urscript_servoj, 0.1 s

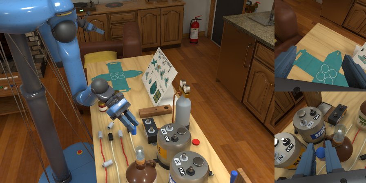R joints 87 1 132 15 -86 166, 159 -670 344, 29 -70 -66, -93 -38 -1, 22. L joints 30 3 137 22 -88 163, 510 373 394, 82 5 -57, 6 -100 0, 94. Torso joints 777. Base. Camera -236 -1357 1051, 44 71 -56, 83 -55 -5
servoj([1.5253, 0.0198, 2.3113, 0.2626, -1.5093, 2.8994]) # right
rq_move(195) # right
servoj([0.5293, 0.0531, 2.3984, 0.3758, -1.5428, 2.8473]) # left
rq_move(0) # left
set_torso([0.777])
set_base([0.000, 0.000, 0.0000])

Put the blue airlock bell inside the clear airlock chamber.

servoj([1.5773, 0.0523, 2.3059, 0.2619, -1.5211, 2.8994]) # right
rq_move(203) # right
servoj([0.5295, 0.0538, 2.3970, 0.3757, -1.5424, 2.8474]) # left
set_base([0.000, 0.000, 0.0003])
